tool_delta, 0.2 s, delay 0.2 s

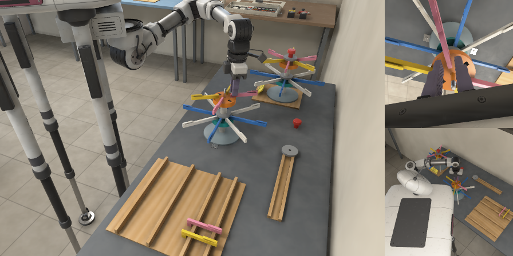R 149 536 920, -1 100 0, 11 0 -99, 20. Base. Camera 1538, 0 61 79, 100 1 0

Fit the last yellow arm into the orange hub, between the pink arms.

R484559470500501511500 B500500500
